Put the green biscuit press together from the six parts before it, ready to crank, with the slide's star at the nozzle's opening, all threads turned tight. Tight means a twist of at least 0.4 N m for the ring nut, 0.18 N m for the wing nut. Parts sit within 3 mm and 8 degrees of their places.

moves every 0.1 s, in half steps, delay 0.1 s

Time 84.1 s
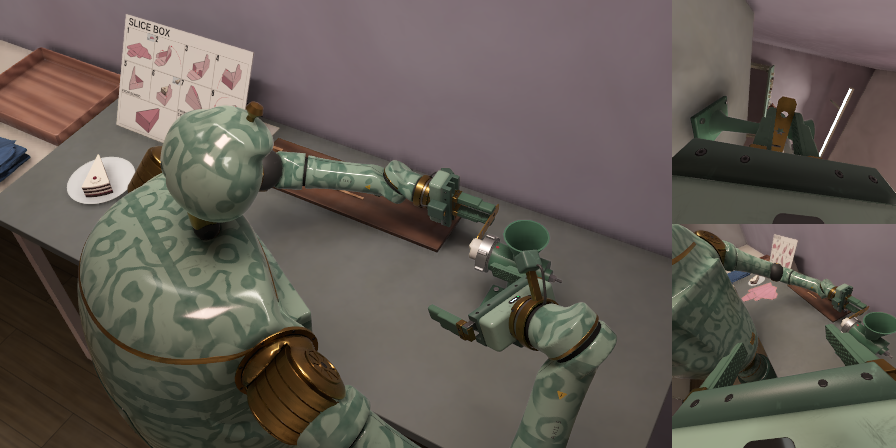C547 R522718421448543574582499558110e522754350 L550774510584499446498400498023e432757539

L496498491
L492498486
L493500487
L496500491
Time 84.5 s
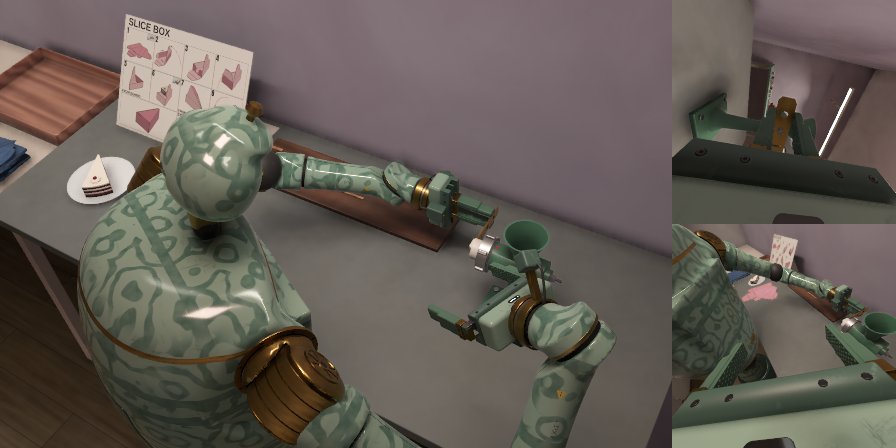C547 R521718422448543574582499558110e522754350 L549774508584499446499400499023e431758539

hold
hold
hold
L495498489
L488498479
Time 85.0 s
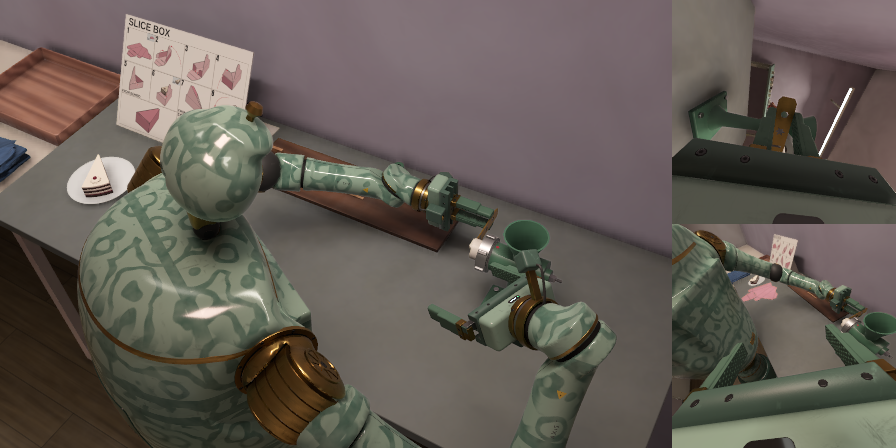C547 R522718422448543574582499558110e522754350 L548774507584499446499400499023e430758539

L478500466
L472500458500502500500
L472500454499504498500
L474500460
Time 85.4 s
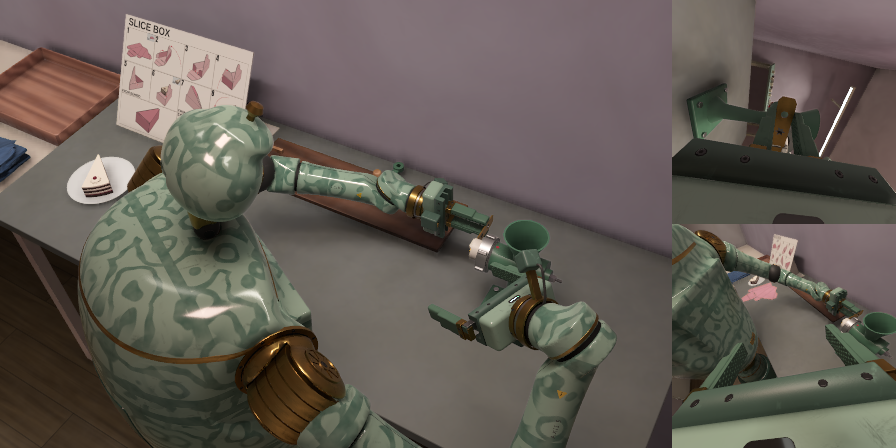C547 R522718422448543574582499558110e522754350 L544774501584500446498400499023e426760539

L479498468500504500500
L486498478
L492498489
L495498494
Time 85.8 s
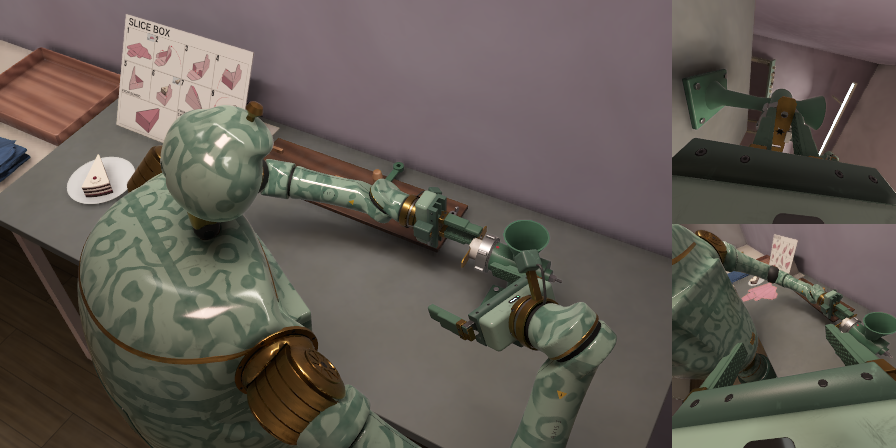C547 R522718422448543574582499558110e522754350 L541774496583499445498400499023e424761539

hold
hold
L496498495
hold
L496498495
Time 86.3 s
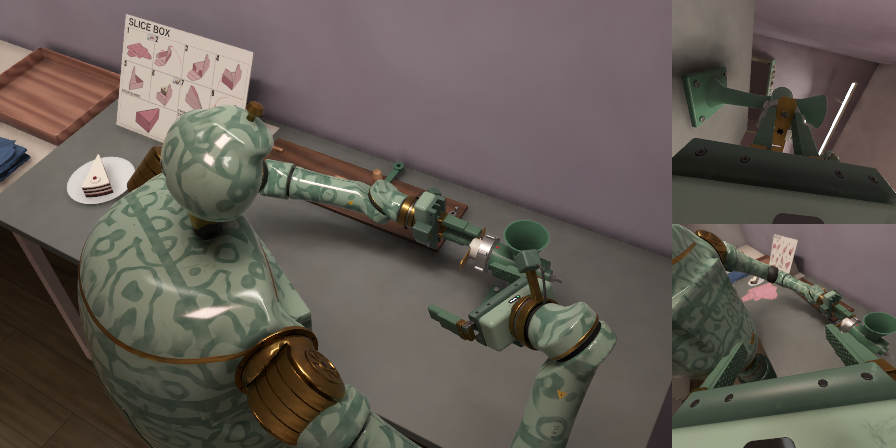C547 R522718422448543574582499558110e522754350 L540774495583499445498400499023e424761539

hold
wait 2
L499498498500500500511
L500500500
hold
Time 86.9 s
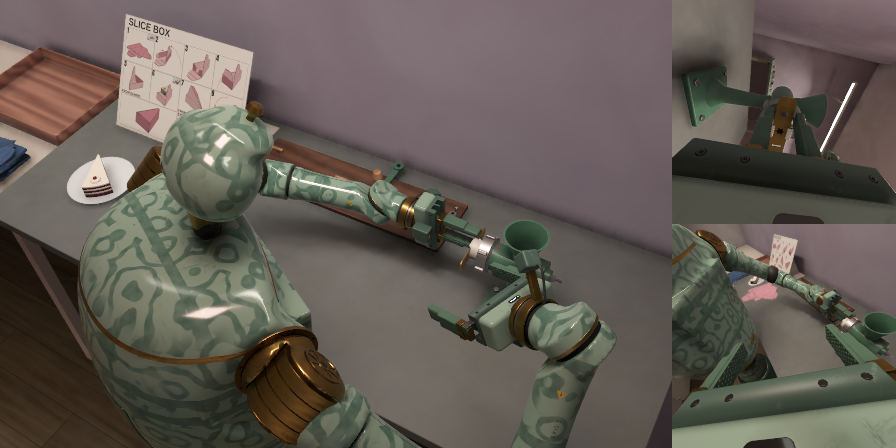C547 R521718421448543574582499558110e522754350 L540774495583499445498400499034e424761539

hold
hold
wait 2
L487498507
L476498515
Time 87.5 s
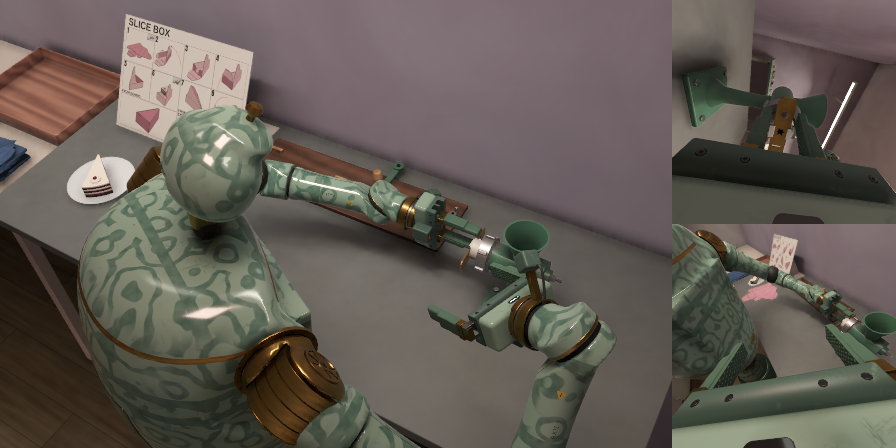C547 R522718421448543574582499558110e522754350 L540774495583499444498400499034e423761540

L462496520
L457496519
L468498518
L486500515
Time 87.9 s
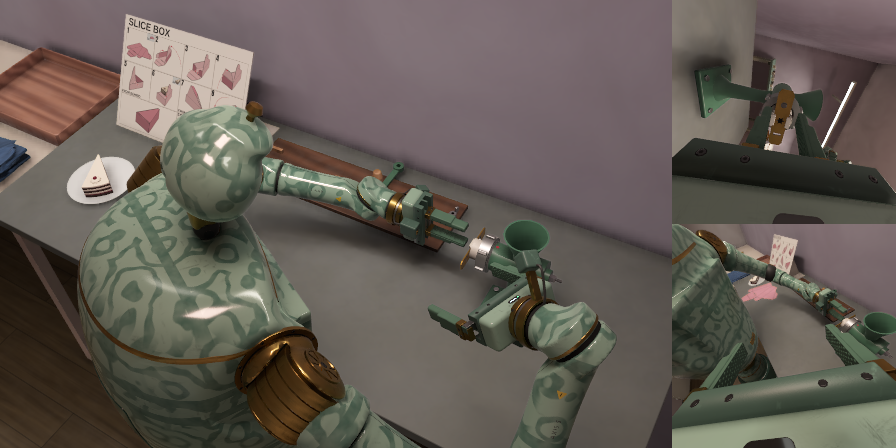C547 R521718421448543574582499558110e522754350 L532774500583500445498400499034e415760543

L496502508
L500502503
hold
hold
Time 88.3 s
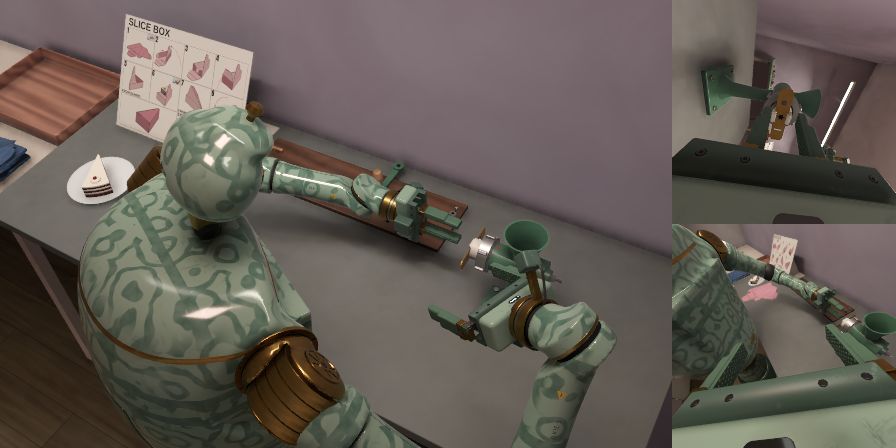C547 R521718421448543574582499558110e522754350 L532774501583499445498400499034e415760543

B500500501
B499502509
B498506523
L497498502 B496511539
B494514553
